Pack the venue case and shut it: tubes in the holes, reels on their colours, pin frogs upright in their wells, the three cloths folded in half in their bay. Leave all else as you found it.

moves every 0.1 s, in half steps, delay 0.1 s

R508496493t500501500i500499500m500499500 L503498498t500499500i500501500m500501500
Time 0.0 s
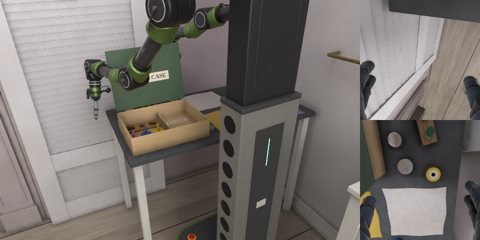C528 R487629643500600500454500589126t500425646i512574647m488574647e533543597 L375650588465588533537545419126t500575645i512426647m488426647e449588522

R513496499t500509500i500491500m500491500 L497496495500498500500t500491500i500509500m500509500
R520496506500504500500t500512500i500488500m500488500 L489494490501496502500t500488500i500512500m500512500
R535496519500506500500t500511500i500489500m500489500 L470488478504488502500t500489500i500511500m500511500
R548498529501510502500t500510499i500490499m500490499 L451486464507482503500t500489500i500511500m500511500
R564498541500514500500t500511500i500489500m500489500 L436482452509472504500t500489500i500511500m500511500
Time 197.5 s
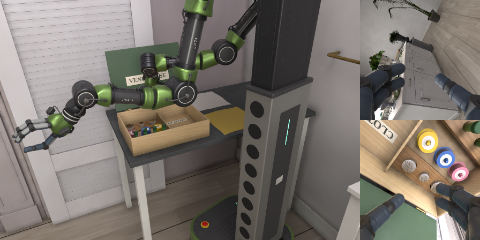C528 R455635569477597512466504406046t500468646i512531646m488531647e548574556 L376607427420521444499593537043t500531646i512470647m488470646e498593489

R509502499498506508500 L502498522503502501500
R517506501493512516500 L499500549506504499500
R523506500490516522500 L499500573511508498500
R531506500487522529500 L498502594513510499500
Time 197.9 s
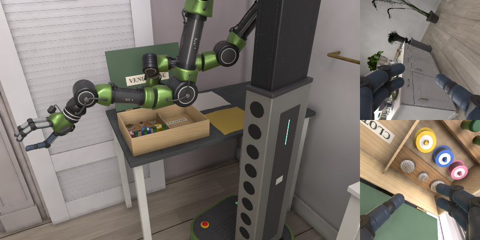C528 R457635568472595512462500408046t500468646i512531646m488531647e550576557 L376608432420523445500592539045t500532646i512469647m488469647e499593490

R536504502487526533500 L501504607515512498500
R541502506484528535500 L505506614515512498500
R543498509484530535500 L509506616516512495500
R545494513483532534500 L515506617516512495500
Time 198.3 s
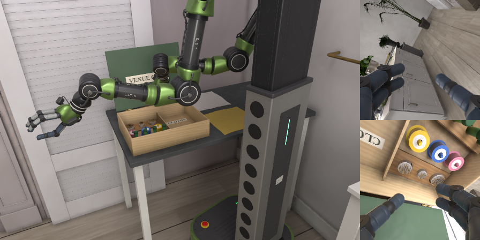C528 R462636569456589509450484415046t500468646i512531646m488531647e562584558 L376609451417529452504588547045t500532646i512469647m488469647e503594493

R546490514482532532500 L519506617517512494500
R548486518481532530500 L523508615517512494500
R551484518480532529500 L527508615516512492500
R552482520480534529500 L532508611516512492500
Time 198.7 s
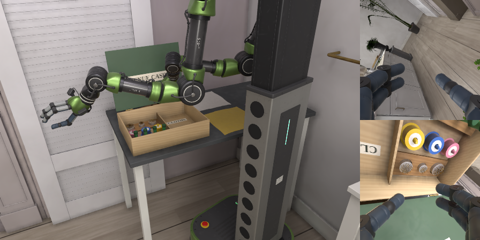C528 R469634571442580510440465428046t500468646i512531646m488531647e575590561 L379611471415536461510583555045t500532646i512469647m488469647e507594496

R553482522479536527500 L538508613516512492500
R552482525479536527500 L541508611516510492500
R555482525478536525500 L545508610515510491500
R555482525477536523500 L548508607515510491500
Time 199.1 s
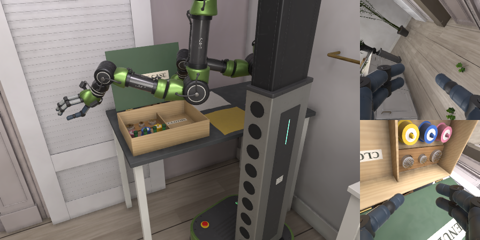C528 R478631575432572514434447447046t500468646i512531646m488531647e588593563 L385613491415543470518577561045t500532646i512469647m488469647e513595498

R555484525477538521500 L553508603515512491500
R555486525477538521500 L557510603515512491500
R555488525476538519500 L561508601517512490500
R556490527475538517500 L564510599517510490500
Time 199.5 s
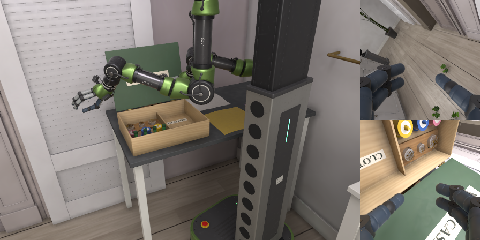C528 R487628580427565521432433471046t500468646i512531646m488531647e599595564 L394615509416551480526570567045t500532646i512469647m488469647e519595498

R555494525476540514500 L568508597517510490500
R557498524477540512500 L573510594517508490500
R556502523476540510500 L579510588516508488500
R556506523476542510500 L585514582517508485500
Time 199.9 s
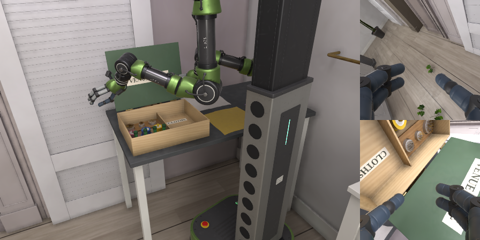C528 R496627585427562529434425497046t500468646i512531646m488531647e609595564 L406617526419557489534561572045t500532646i512469647m488469647e525595496

R554510524475542508500 L590514576516508484500
R554512524476542507500 L593514570516508484500
R554512524475542506500 L596514566515508482500
R554512524475542506500 L599516559515508479500
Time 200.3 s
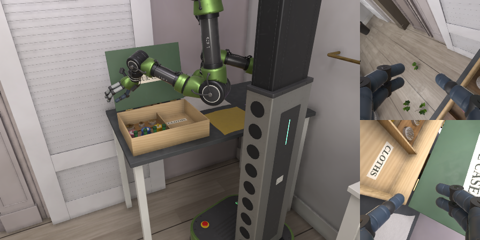C528 R505629589432563538441423524046t500468646i512531646m488531647e616594563 L421619539424565498542551575045t500532646i512469647m488469647e531594492

R554514524475542506500 L603516555514506477500
R550512526477542505500 L606516548514506477500
R552514525477542505500 L608516544512506477500
R549512524477542505500 L609514542511506475500
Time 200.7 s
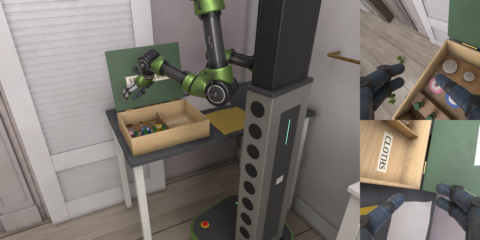C528 R514632593441568544453427549046t500468646i512531646m488531647e622594561 L439622549433574506550539577045t500532646i512469647m488469647e536592486

R549512524477542505500 L610514539508508474500
R547510523477542505500 L611514533506508475500
R547510520477542505500 L612514531505508474500
R546510519477544505500 L613514528502510473500
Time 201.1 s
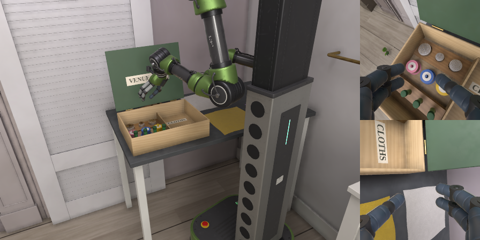C528 R523634598451573548470434569046t500468646i512531646m488531647e626593558 L458625556445583512558528576045t500532646i512469647m488469647e539590478

R544508518477544505500 L614512527502510473500
R543508516477544505500 L614512527499512475500
R541508517477542505500 L614514527497512476500
R540506516477542505500 L613514525497516476500
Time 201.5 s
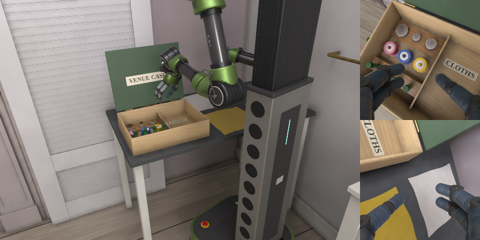C528 R531636601461578549491444582046t500468646i512531646m488531647e629592554 L478628560459590515566518573045t500532646i512469647m488469647e538589470

R537506515479542503500 L614514522495516477500
R534504514479544503500 L615516517497518479500
R532504514480544505500 L618516513495518480500
R528504516478544506500 L618518506493518481500
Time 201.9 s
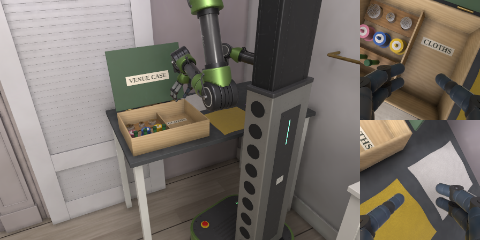C528 R537637603472584547515456588046t500468646i512531646m488531647e630591551 L498630564472595515575512565045t500532646i512469647m488469647e531588465

R528504516478542506500 L617518500491518482500
R528506516477542505500 L616518491491518482500
R527508514477542505500 L616520486491518482500
R528516511476544503500 L613522479490518483500
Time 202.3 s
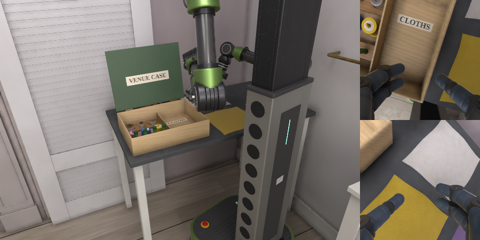C528 R542638606480589541539468587046t500468646i512531646m488531647e629591547 L519633564483598513582507557045t500532646i512469647m488469647e522588461

R530522510477542500500 L612526477489518486500
R531528509476542498500 L611532480487516487500
R532532506476540498500 L610540489487514487500
R532536506473542498500 L607548503490512487500
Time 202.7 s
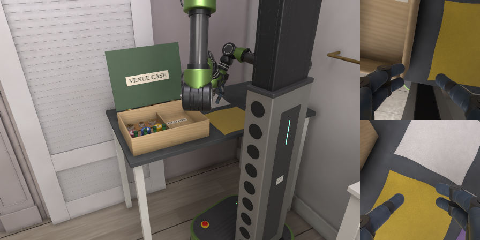C528 R547642608489594532560481578046t500468646i512531646m488531647e627591545 L538638559492599507588504548045t500532646i512469647m488469647e512588462

R533538504473540498500 L605552519492510491500
R533540504473540498500 L601554532493508492500
R532540502473540498500 L599554541494506494500
R529536501475538497500 L594550544
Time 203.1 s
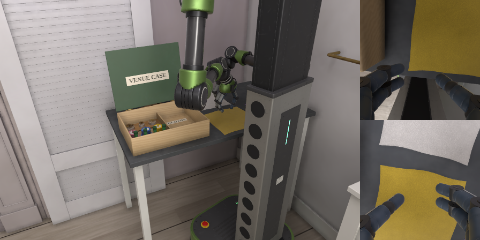C528 R553649608496598518577492563046t500468646i512531646m488531647e624591543 L556647562497600502590502543045t500532646i512469647m488469647e508591473

R526532501477536497500 L589544542497502495500
R522528501480532498500 L580536540500502496500
R519524500481528500500 L570530535
R511516498487518498500 L547518523
